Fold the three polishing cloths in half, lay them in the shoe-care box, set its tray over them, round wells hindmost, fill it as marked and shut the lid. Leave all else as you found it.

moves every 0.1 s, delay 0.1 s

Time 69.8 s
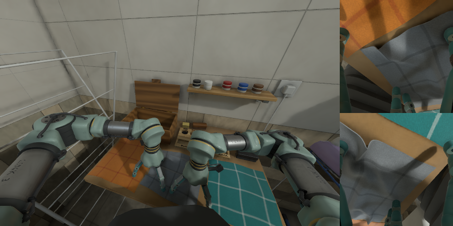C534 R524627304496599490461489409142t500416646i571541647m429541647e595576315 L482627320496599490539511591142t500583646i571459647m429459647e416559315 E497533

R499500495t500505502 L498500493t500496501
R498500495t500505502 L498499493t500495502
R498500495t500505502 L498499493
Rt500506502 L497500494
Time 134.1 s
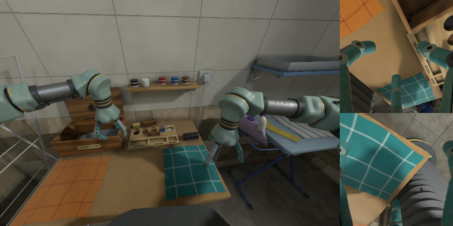C534 R552600326500600497515497401142t500418647i571541647m429541647e617541301 L441592346500600501485499599074t500545647i539477647m461477647e390535296 E497533

R500504498499500500500 L538499478498500500500t500507500i506496500m494497500
R500505498 L538500478t500504500i503498500m497498500
R500504497 L539501478498500499500t500507500i506496500m494496500
R500505497499500500500 L540502477498500499500t500504500i503498500m496498500
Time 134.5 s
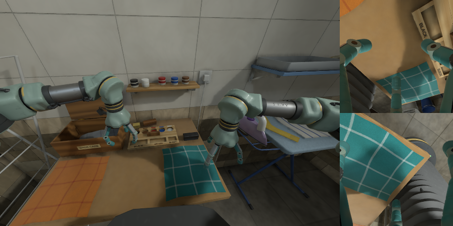C534 R552602326500600496515496401142t500418647i571541647m429541647e616543301 L454592338500600500485500599087t500552647i544474647m456474647e395535300 E497533

R500504496 L542504477498500499500t500507500i507496500m493496500
R500505496498500499500 L543506476498500499500t500504500i504498500m496498500
R500505495 L544509477498500499500t500507500i507496500m493496500
R500506495498500499500 L544511477498500500500t500503500i503498500m497498500
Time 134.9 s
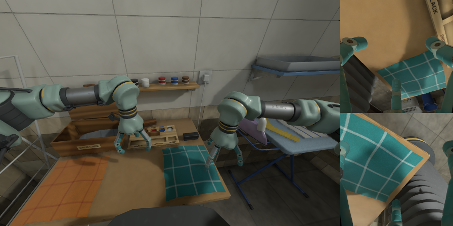C534 R552604325501600494515494401142t500418647i571541647m429541647e616544302 L469594331500600497485503599101t500559647i550471647m449471647e403537306 E497533

R500506494 L543513478498500500500t500507500i507496500m494496500
R500507495498500500500 L542514478498500499500t500503500i503499500m498499500
R500508495 L540515479498500499500t500508500i507496500m493496500
R499508495 L538517481498500499500t500502500i502499500m497499500
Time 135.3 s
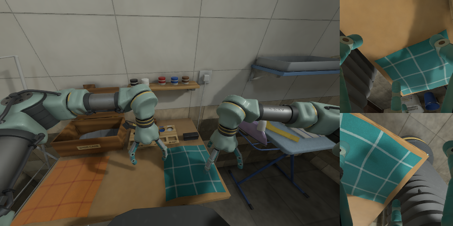C534 R552607323501600492515492401142t500418647i571541647m429541647e616545302 L484599323500600495485505599114t500565647i556468647m444468647e414541313 E497533

R499509495499500500500 L534518483498500499500t500508499i507496499m493496499
R499510496498500500500 L530519485498500499500t500503499i502499499m497499499
R500512497 L525520488498500499500t500508500i507496500m493496500
R499513498 L521522490498500499500t500501500i502499500m498499500
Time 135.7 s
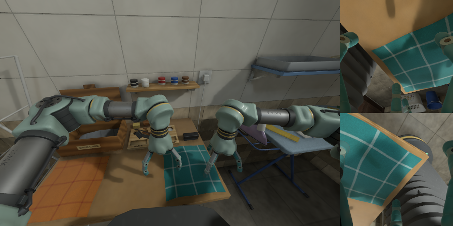C534 R552611322501600490515490402142t500418647i571541647m429541647e616548302 L495606318501600492485508599127t500572647i562464647m438464646e424547317 E497533

R499518499499500499500 L516527492498500500500t500507500i507496500m494496500
R499523499 L513532493498500500500t500502500i502499500m498499500
R499527499499500500500 L510535496498500499500t500507500i506497500m494497500
R499527499499500500500 L508535496498500499500t500502500i502499500m498499500
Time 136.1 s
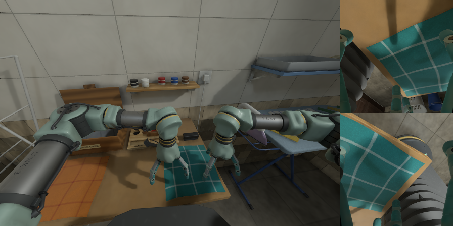C534 R552618322502599489515489402142t500418647i571541647m429541647e616551303 L500615316501599490485510598138t500577647i567461647m433462646e429552318 E497533

R499523499 L504529498t500504500i504498500m496498500
R499517499 L502521498499500500500i502499500
R499509499500500500500 L500512498t500502500
hold
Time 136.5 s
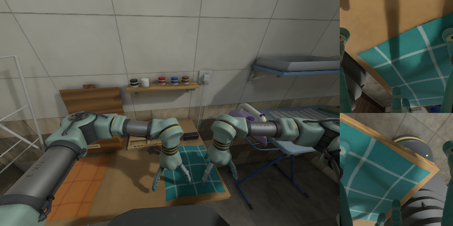C534 R552626322502599488515488402142t500418647i571541647m429541647e615556304 L502626316501599488485512598142t500582647i571459647m429459646e431561319 E497533

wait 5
L499498500
hold
hold
L499499499
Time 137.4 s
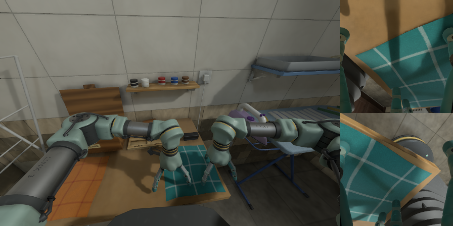C534 R552626322502599488515488402142t500418647i571541647m429541647e615557304 L502626316501599488485512598142t500582647i571459647m429459646e431561319 E497533

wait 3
R499500499 L499500499
hold
R499501498 L499501498
R500501498 L499501498
L499501498
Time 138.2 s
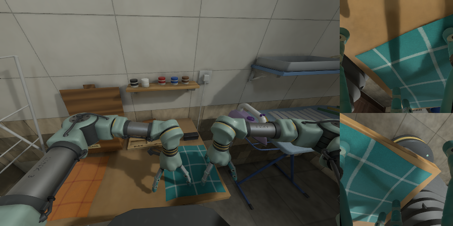C534 R552627322502599488515488402142t500418647i571541647m429541647e615557304 L502627316501599488485512598142t500582647i571459647m429459646e431562319 E497533

R500500498 L499501498
R500500496 L499501496
R500500495 L500500495
R500500494 L500500494
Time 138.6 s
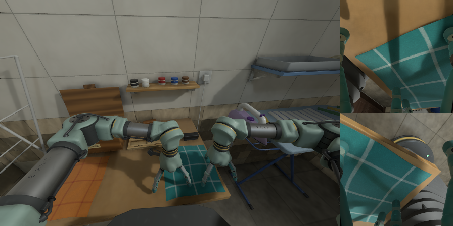C534 R552627321502599489515489402142t500416646i571541647m429541647e616557303 L502627315501599488485512598142t500584646i571459647m429459646e431562319 E497533

R500499494t500503501 L500499493t500498501
R500499493 L500499493t500497501
R500499493t500504502 L500499493t500496501
R500499493t500503501 L500500493
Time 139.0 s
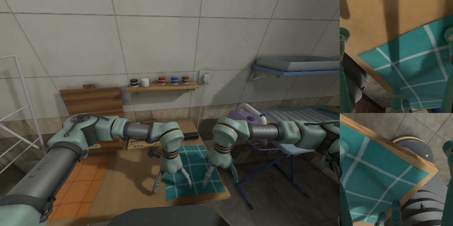C534 R552627319502599489515489402142t500416646i571541647m429541647e616557303 L502627313501599488485512598142t500583646i571459647m429459646e431562319 E497533

R500500493t500504501 L500500493
R500500493 L500499493t500497501
R500499494 L500499494t500497502
R500499494t500505502 L500500494
